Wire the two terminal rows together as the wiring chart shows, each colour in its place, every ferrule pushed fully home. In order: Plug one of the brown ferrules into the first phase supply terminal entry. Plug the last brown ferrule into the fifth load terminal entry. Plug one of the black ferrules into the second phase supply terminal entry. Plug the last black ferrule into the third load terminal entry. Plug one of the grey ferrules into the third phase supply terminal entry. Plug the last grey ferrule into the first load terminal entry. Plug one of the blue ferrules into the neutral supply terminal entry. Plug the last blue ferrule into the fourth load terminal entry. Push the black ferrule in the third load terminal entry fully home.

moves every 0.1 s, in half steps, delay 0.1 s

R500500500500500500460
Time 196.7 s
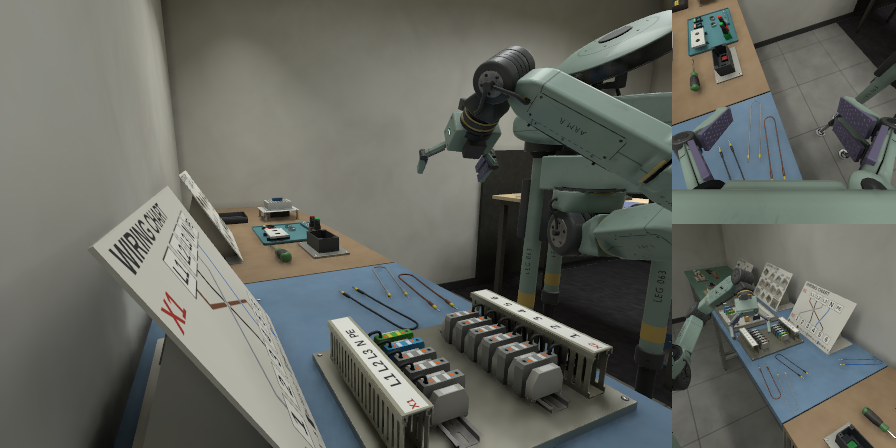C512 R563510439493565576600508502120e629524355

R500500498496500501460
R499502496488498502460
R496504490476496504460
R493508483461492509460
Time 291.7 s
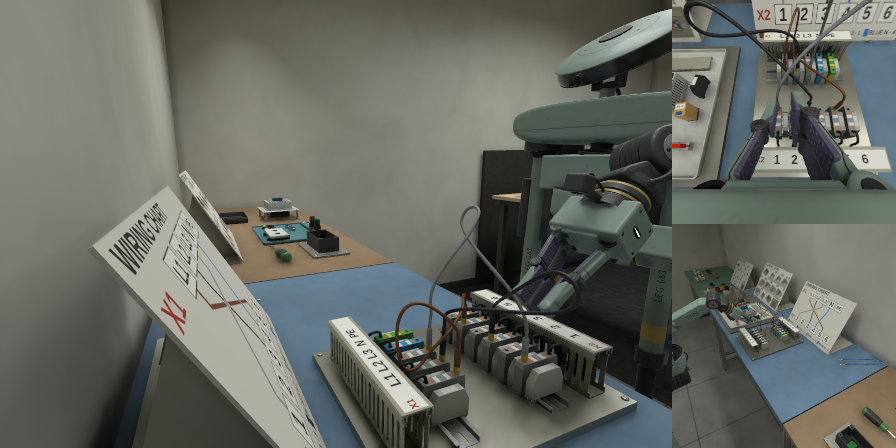C512 R563542351433569473465503594016e682542360

R464500587493506485500
R459502592492506487500
R456504587492506487500
R450504586494508487500
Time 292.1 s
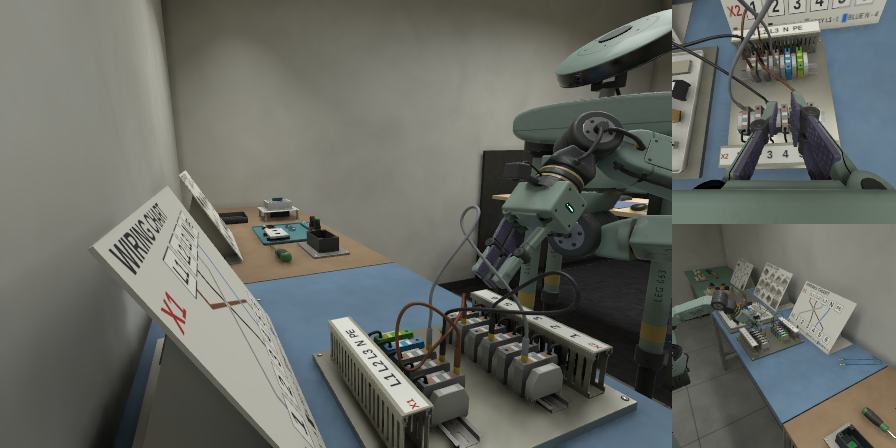C512 R555542370439574472470511595016e668527357

R444506575494508487500
R434506566492508487500
R422508556492510489500
R416510545493510493500
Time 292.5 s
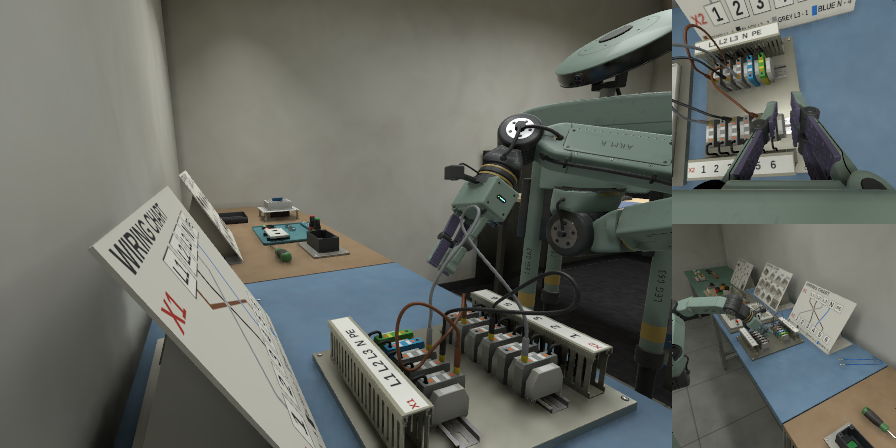C512 R541543386445578470477520595016e647514357

R409512540495510495500e387498505
R407514540497510492500e379520506
R411518539500512486500e385514518
R413520537503512479500
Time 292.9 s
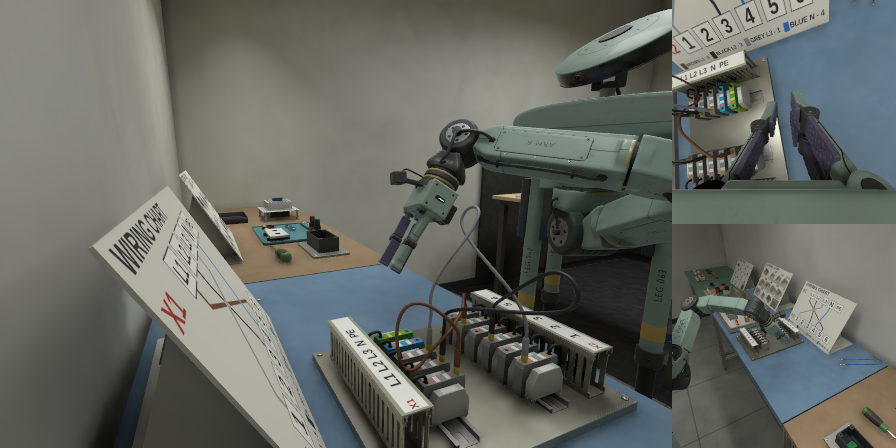C512 R521546395449581472486524596016e621514360

R413524539507514470500
R413530539512514465500
R417536536516516461500
R421542534517518459500
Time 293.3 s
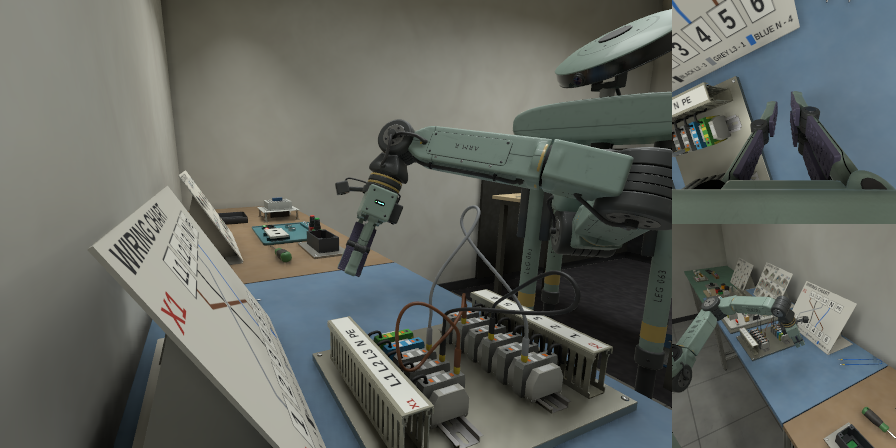C512 R503551403467593482501519598016e596515371

R430546532518516460500
R442544528518516462500
R461534519514512473500
R481522509508508485500
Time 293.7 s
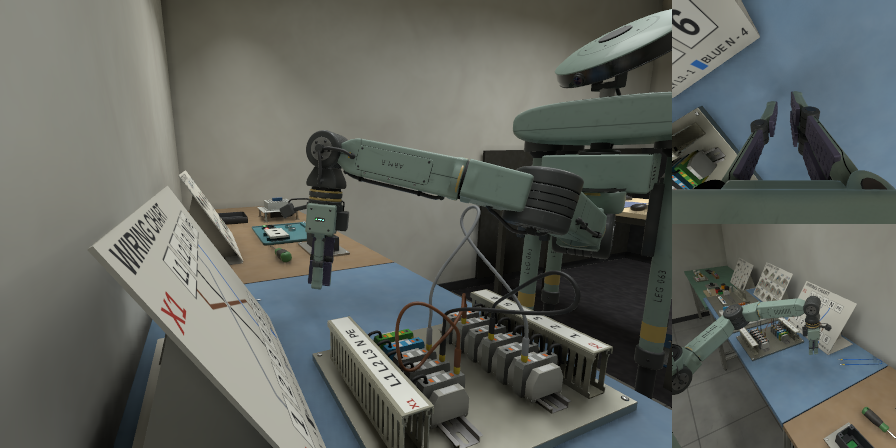C512 R489560410495600498516503599016e575521388

R494512501503504493500
hold
hold
R500500500500500500500
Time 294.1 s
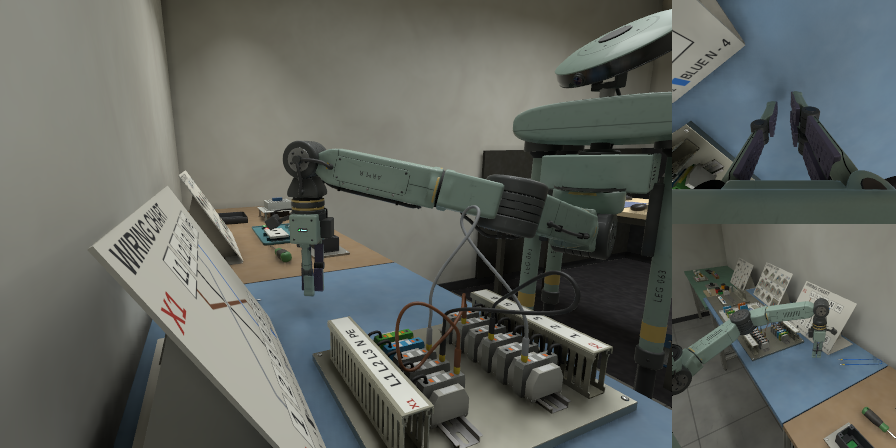C512 R487563411500600500519500598016e573522390

hold
hold
hold
B505495500
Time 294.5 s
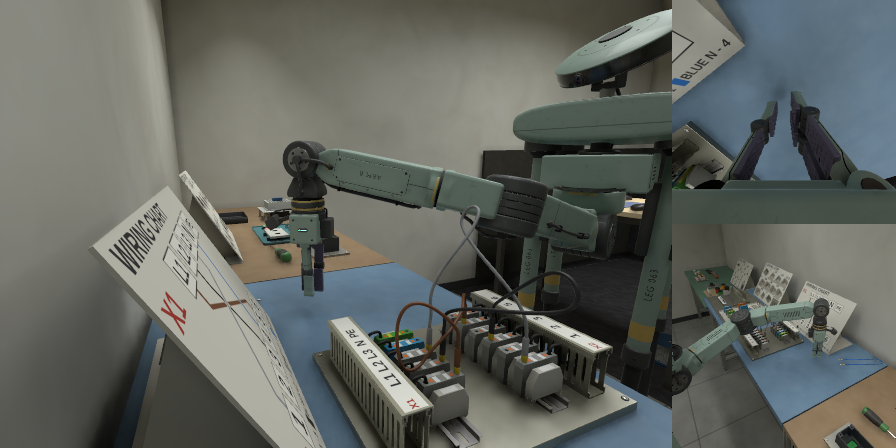C512 R487563411500600500519500598016e573522390

B513486500
B521476499
B527469499
B530467499
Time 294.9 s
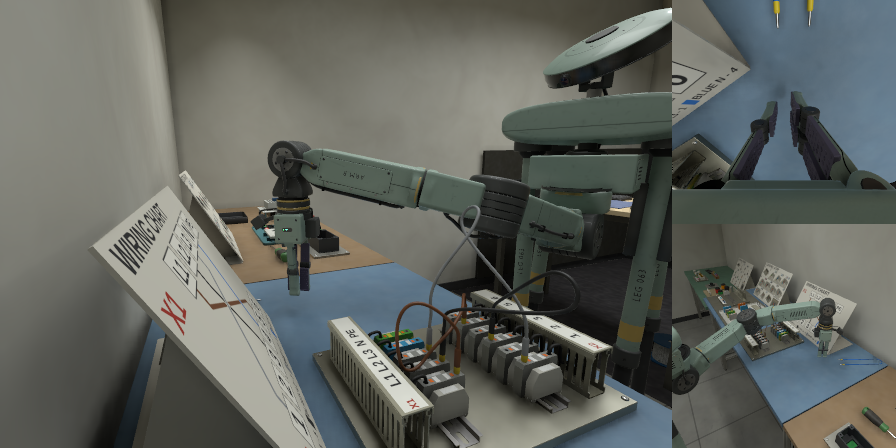C512 R475563412500600500519500598016e561522391

B529468499
B525472499
B518479499
B511488499
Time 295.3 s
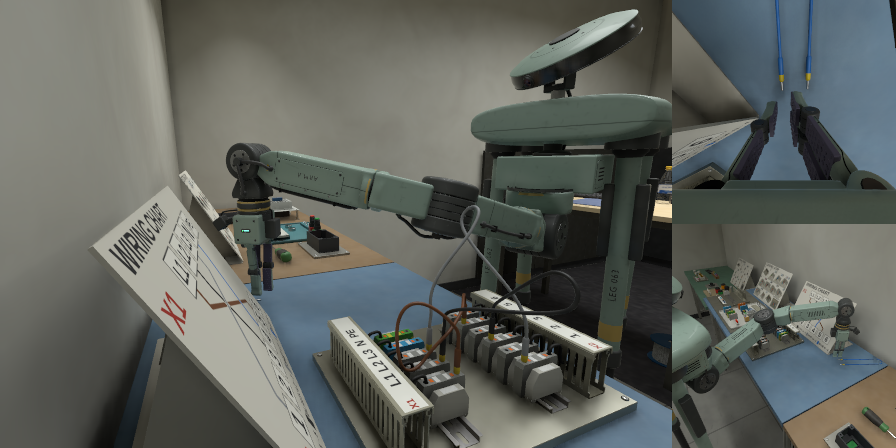C512 R458563414500600500519500598016e544522393

hold
hold
hold
hold
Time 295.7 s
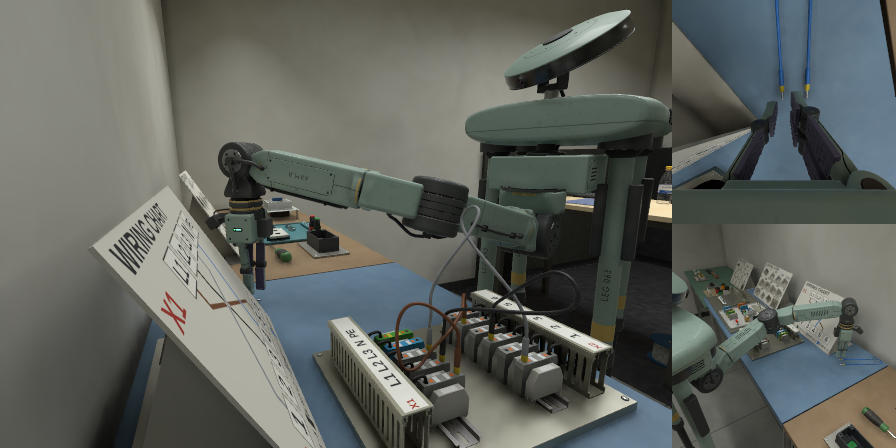C512 R457562414500600500519500598016e542522393

hold
hold
R494506501500498500500
R484514501
R474524502500496500500
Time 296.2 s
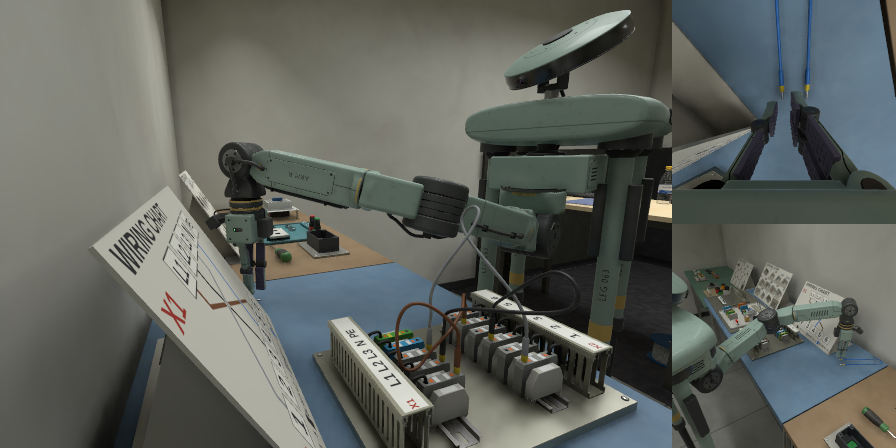C512 R456563415500600500519500598016e541523395

R468530501500494500500
R468534501500494500500
R474532500
R484522501498498502500
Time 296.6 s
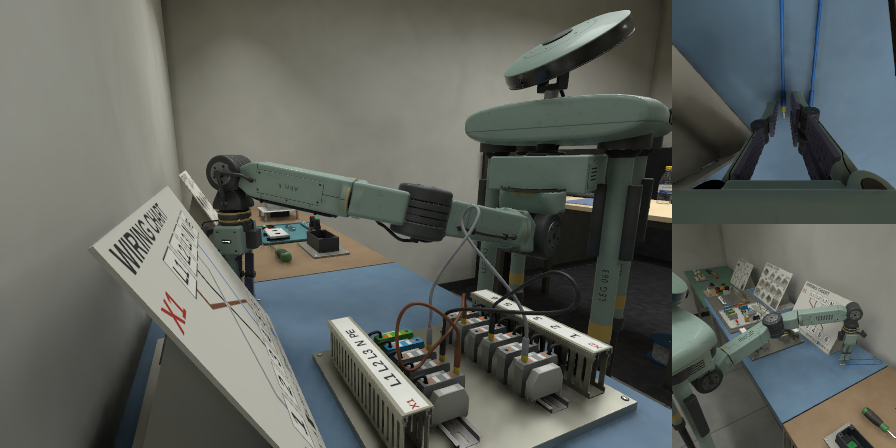C512 R449570415501600500515499599016e536526401

R494512501
R498504500500498500500
hold
R500502500500500500500
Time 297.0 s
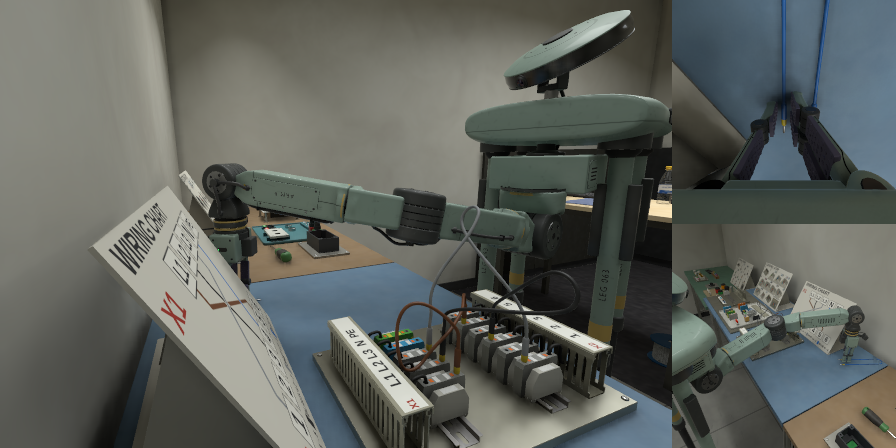C512 R448572415500600500514500599016e536527401

hold
hold
R500502500500500500492
R500502500500500500492
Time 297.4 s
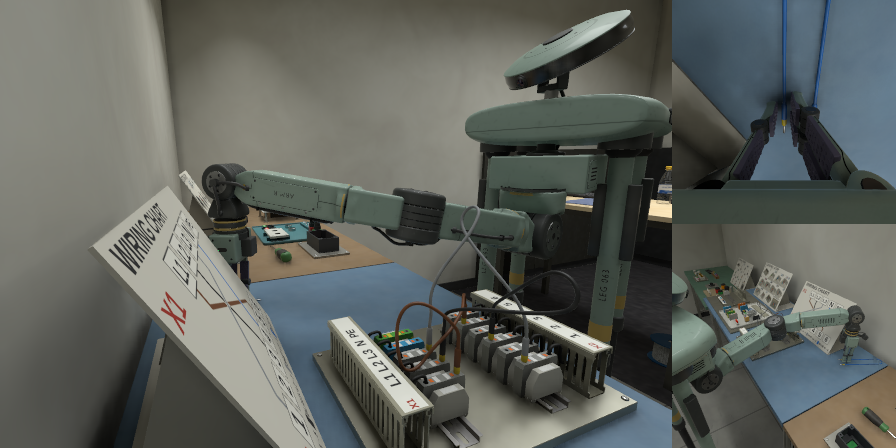C512 R448572415500600500514500599016e536527401

R500502500500500500485
hold
hold
hold
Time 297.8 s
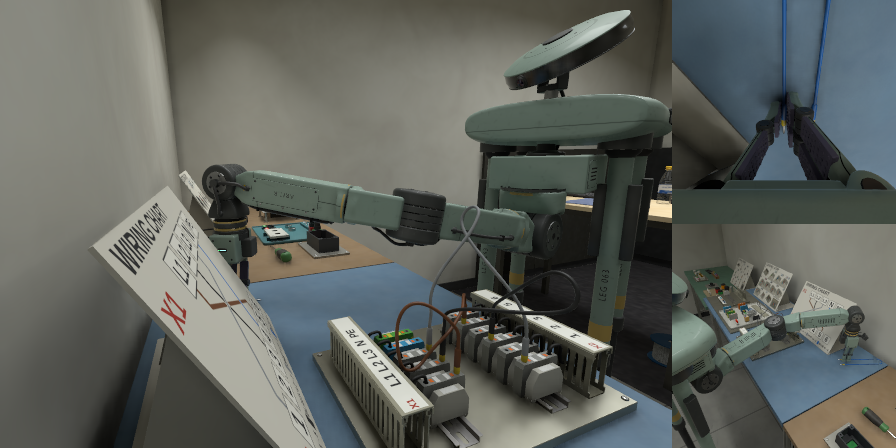C512 R448572415500600500514500599006e536527401

hold
hold
R500490500
R500476500500500502500
R502452502501500506500
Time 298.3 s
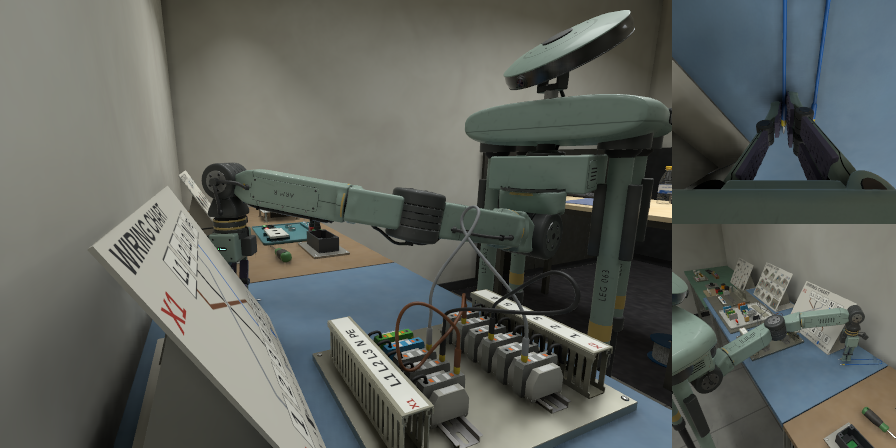C512 R448570415499600500514500599006e536526401

R506434501502500510500
R509414503501500518500
R511398506502500524500
R515392506503498530500
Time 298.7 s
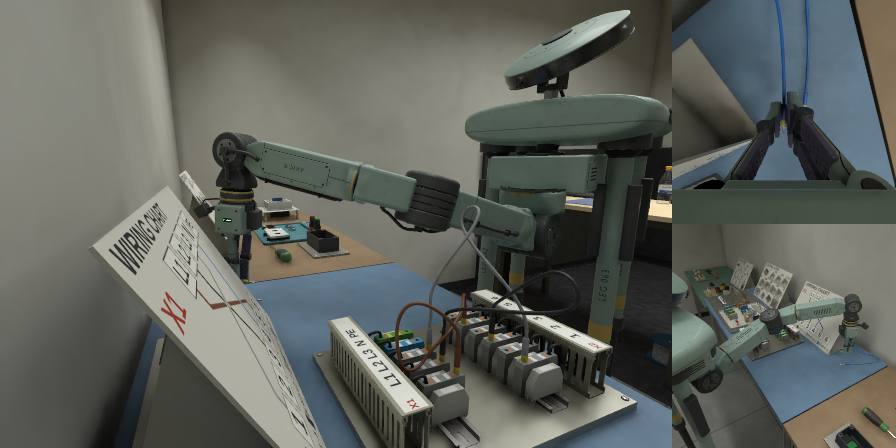C512 R450552416486599501514501599006e543517396

R517392505505498532500
R521390506506500534500
R524398510505500532500e554470460
R535406512503498530500e546492460
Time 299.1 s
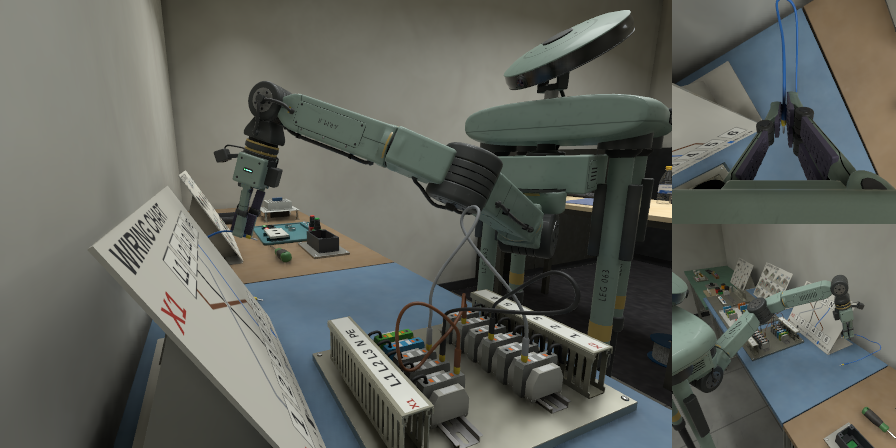C512 R454529417462593503512501599006e555508386

R549414514502498526500e546496462
R564426518504500522500
R575436522503500518500e549498463
R583440524503500516500e539508467
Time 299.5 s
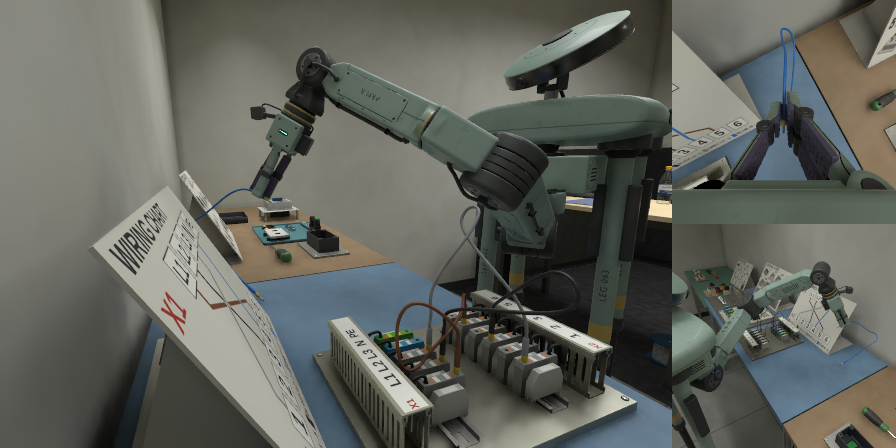C512 R468511421446584504511502599006e566507378

R585444524502500514500e542500473
R586444526502500514500e549492475
R588446526502500514500e547488480
R582456514502500512500
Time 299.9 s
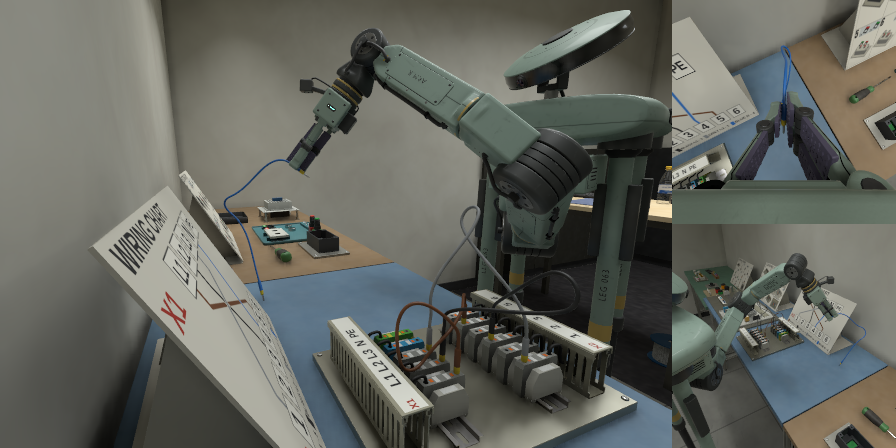C512 R487499427436577505511502599006e576506372

R575470499502500512500
R563494479504500510500
R551518457503500508500
R542540434503500506500e568558456
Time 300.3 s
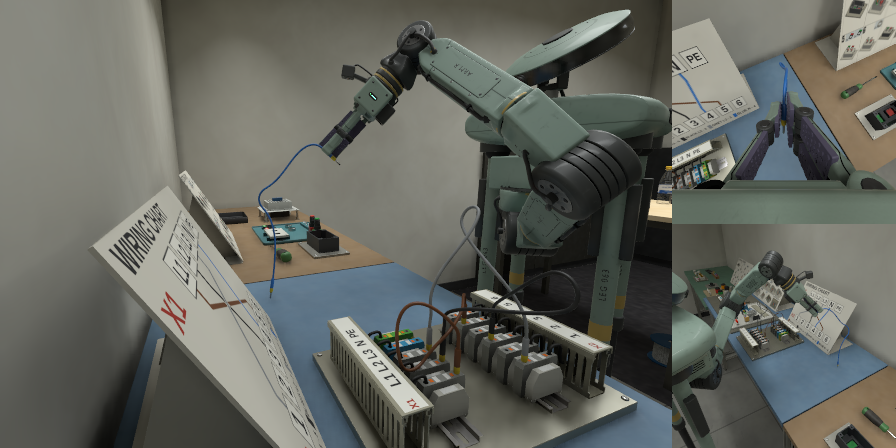C512 R501497423429571506510501599006e588511365

R537556419501500504500e572574455
R534560415501500504500
R532562413501498504500
R532562415501498504500
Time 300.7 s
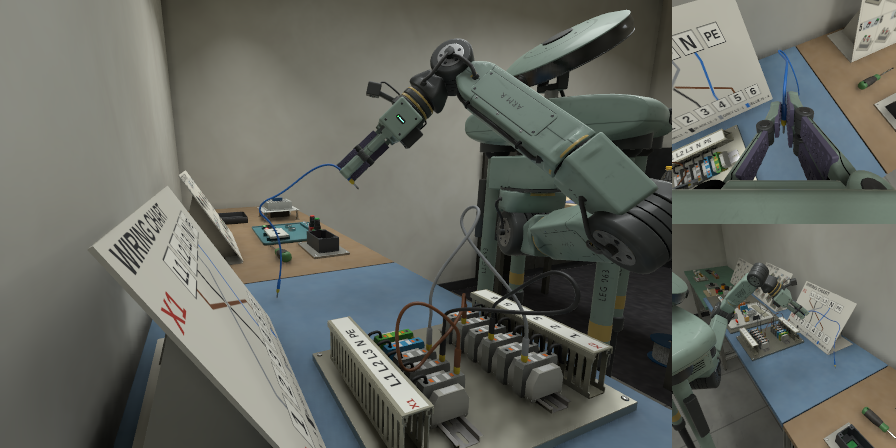C512 R509509405426567507510501600006e604529356

R532560415501500504500
R532562415501500504500
R532566415501500504500
R532566415501498504500e550600508
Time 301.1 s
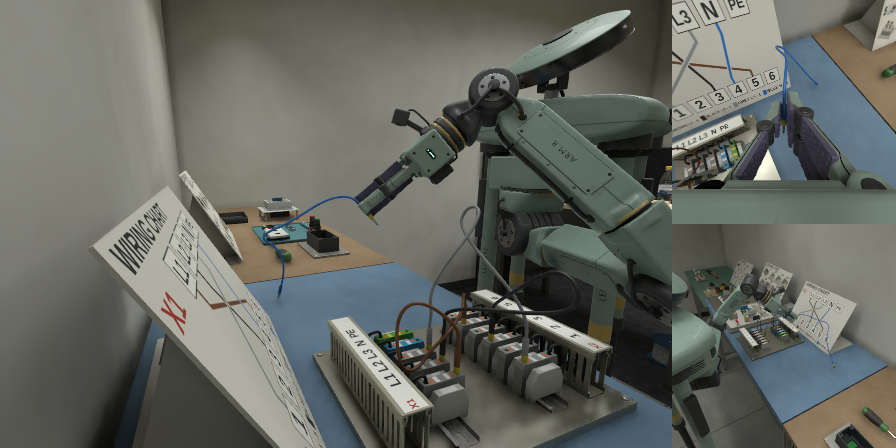C512 R516523386424564507510500600006e618550355

R531564420501498504500e547596514
R531568418501500506500e548592522
R527566422501500506500
R522562427501498506500
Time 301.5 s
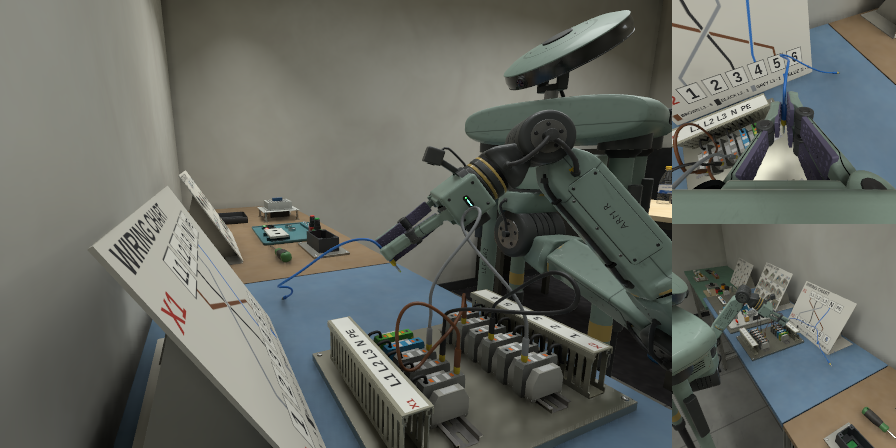C512 R523538369421560508510500600006e628571359

R516556436499498504500
R508548452499500504500
R500538464
R496524478
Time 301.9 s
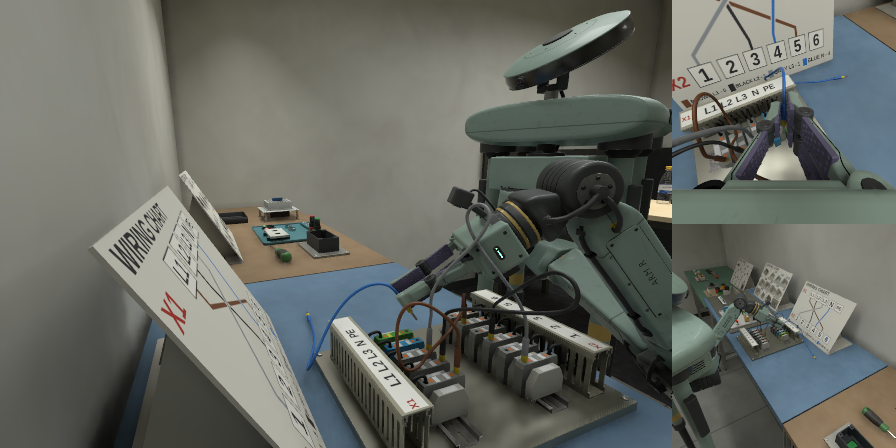C512 R524548358419558508509500600006e632582364

R496512489
R497504494500498502500
hold
R500500500500500500500
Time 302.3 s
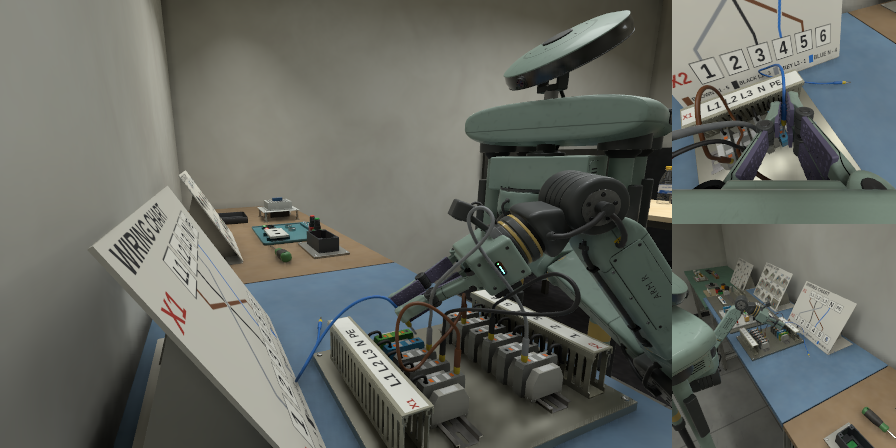C512 R524550356418557507509500600006e632583365

hold
hold
hold
hold
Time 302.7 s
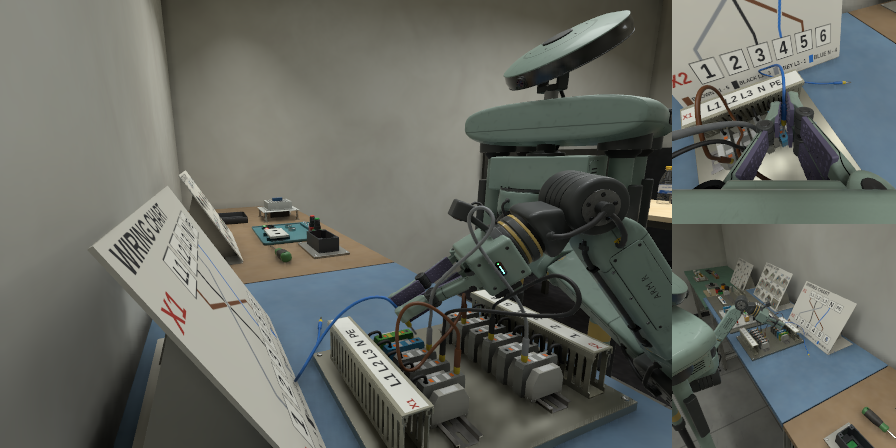C512 R524550356418557507509500600006e631583364

hold
R500506500
R500512500
R500516500
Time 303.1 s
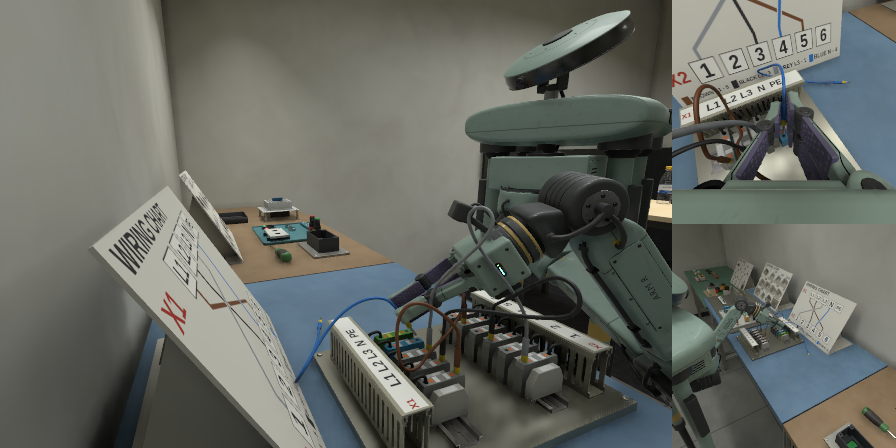C512 R524551356418557507509500600006e632584365

R500514502
R500510502
R500510500
R502506500
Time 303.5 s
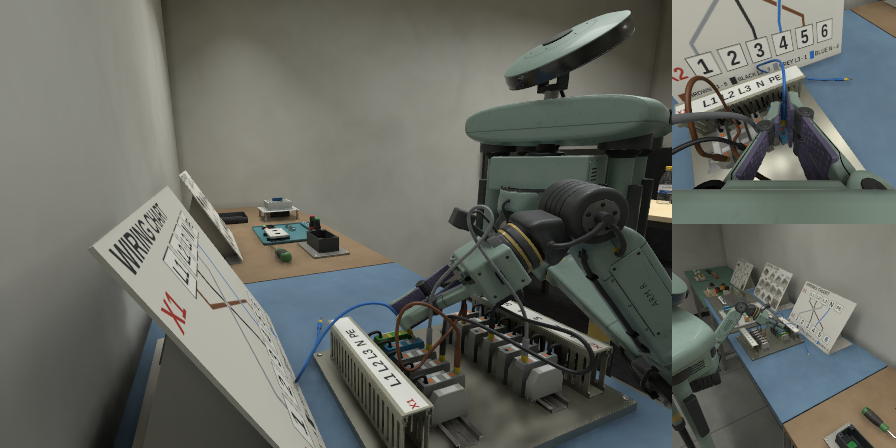C512 R524553356418557507509500600006e632586366

R508504499
R512504500
R514502500
R516502499
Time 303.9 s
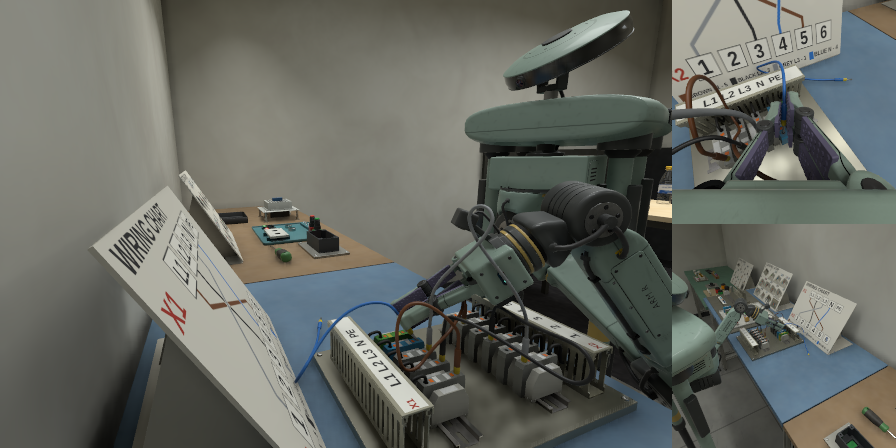C512 R525552356418556507509501600006e633586366

R516502499
R518502497
R516504497
R510504500
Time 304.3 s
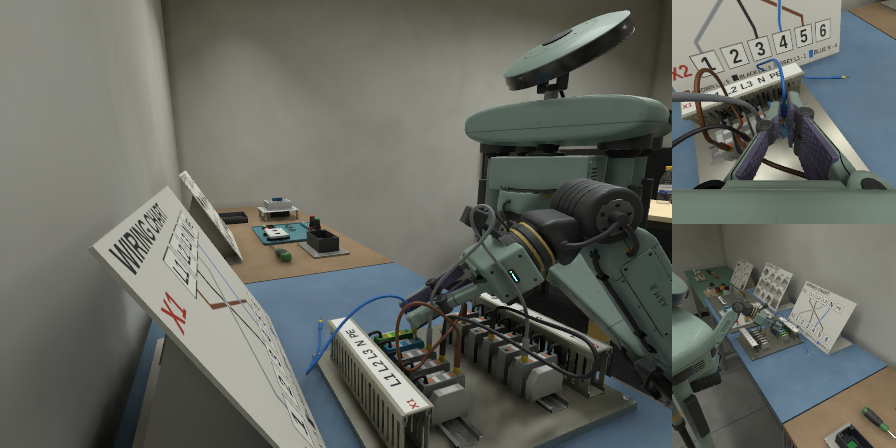C512 R528552356418556507509500600007e635587367

hold
hold
hold
hold
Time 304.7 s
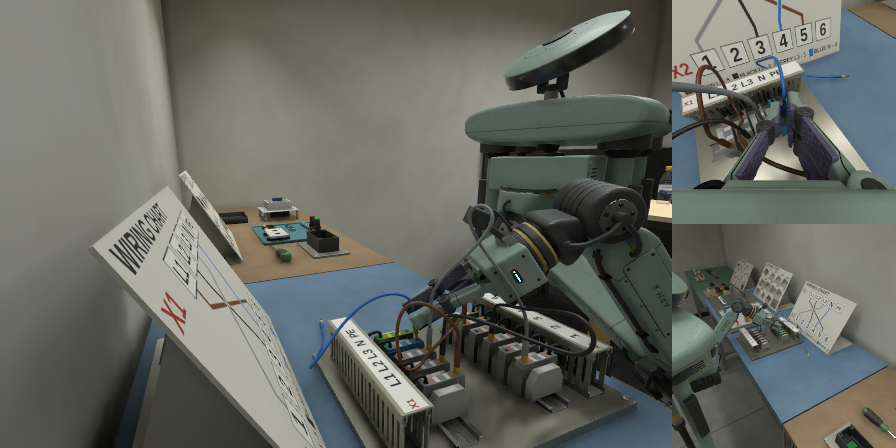C512 R528552356418556507509501600006e635587367

hold
R504504499
hold
R506506499
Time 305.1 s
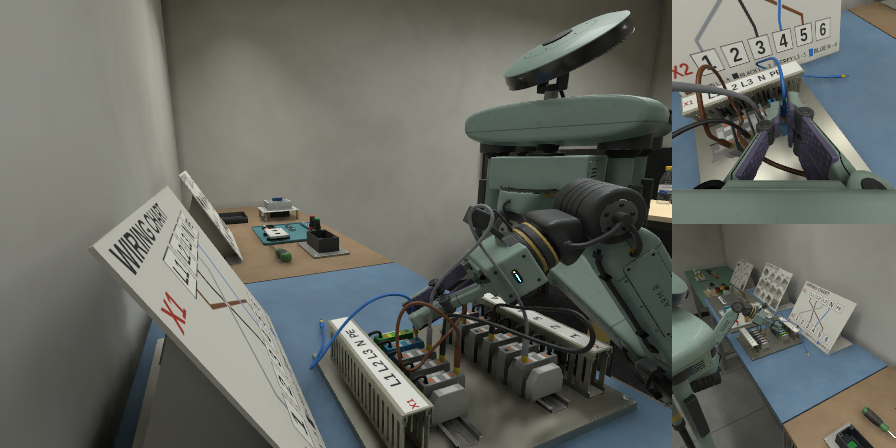C512 R528552356418556507509501600006e635587367

R506508501
R504512501
R504514499
R502518500
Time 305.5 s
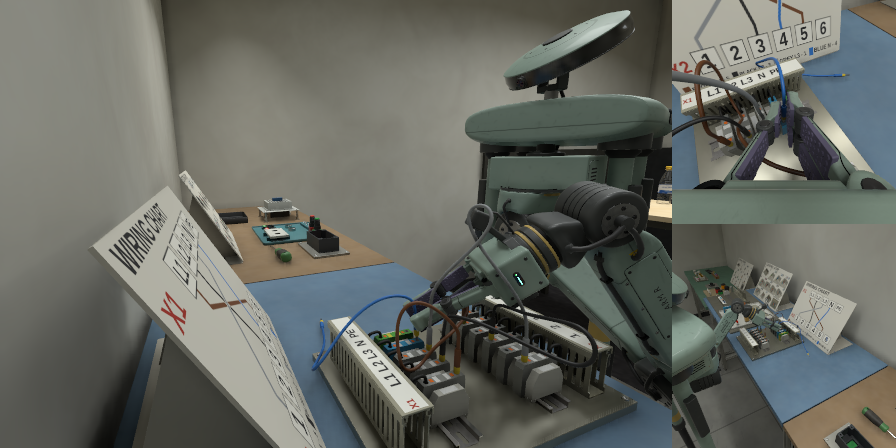C512 R529553356417556507509501600006e635588368

R502522500
R502526500
R500524500
R500524500
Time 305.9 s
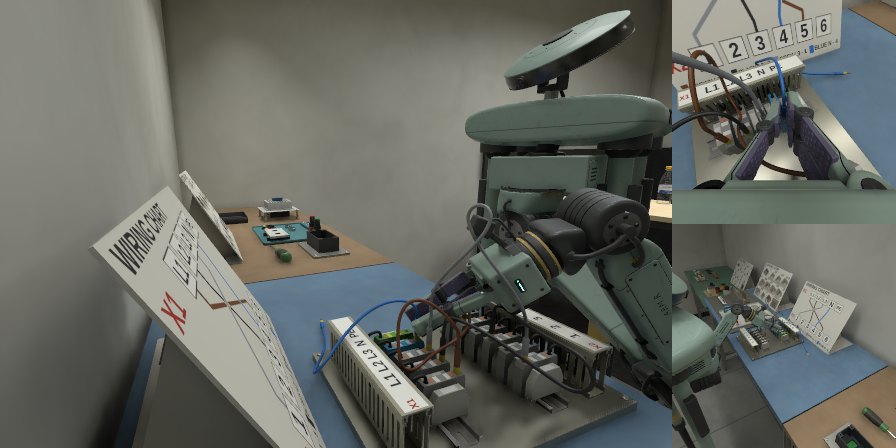C512 R529555356417555507509501600006e636590369

R498526500
R498528500
hold
hold
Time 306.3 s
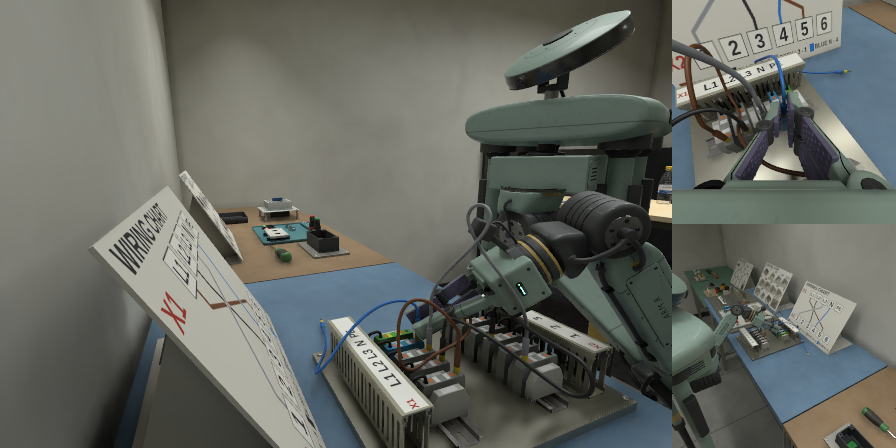C512 R530556355417555507509501600006e636591370

hold
hold
R496512501
R498506500
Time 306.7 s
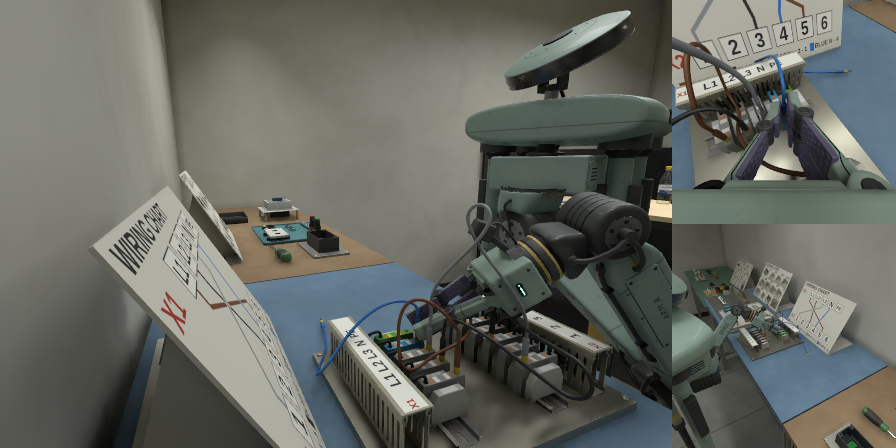C512 R530556355417556507509501600006e636590369

R498500500
R498494500
hold
hold
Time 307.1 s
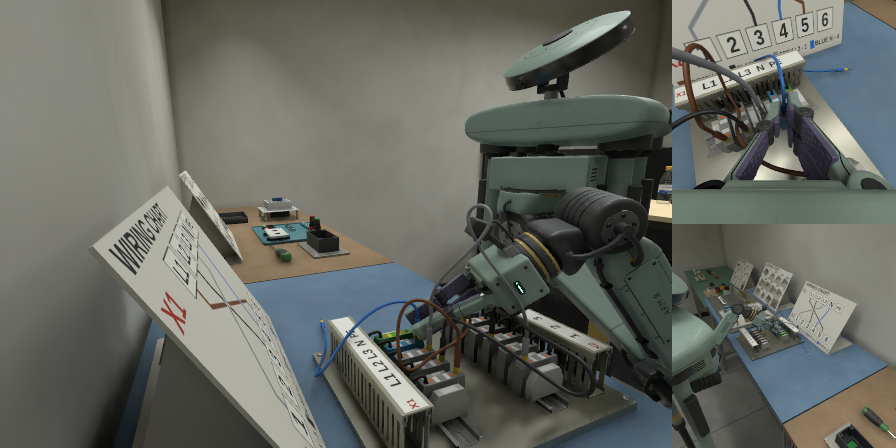C512 R529556355419558507509500600006e636588368

hold
R500500500500500500500
hold
hold
hold
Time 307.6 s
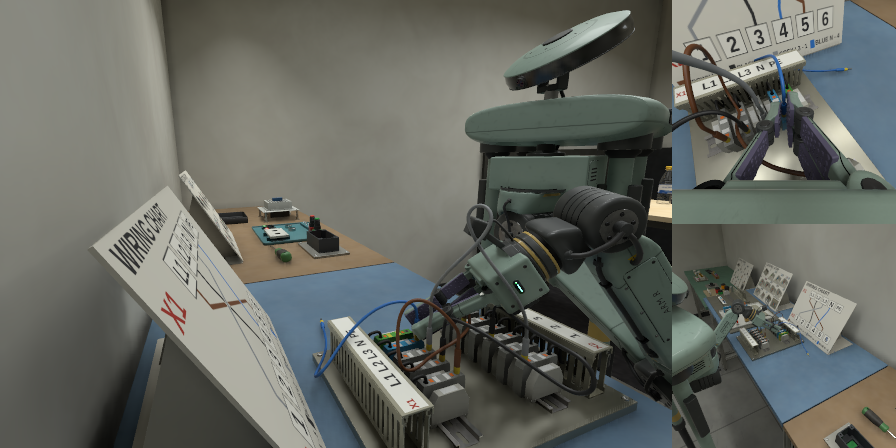C512 R529556355419558507509500600006e636588368

R500500500500500500515
R500500500500500500510
hold
hold
hold
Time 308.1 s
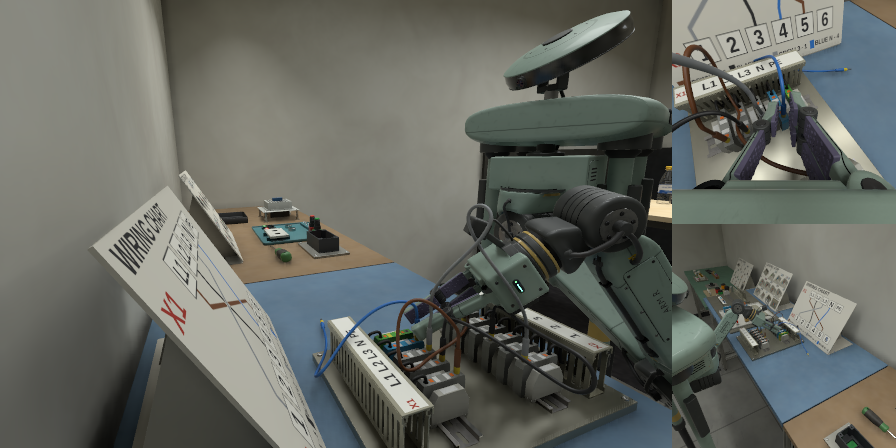C512 R529555356419558507509500600016e636588368

hold
R506492499500500502500
R514480498
R524462498
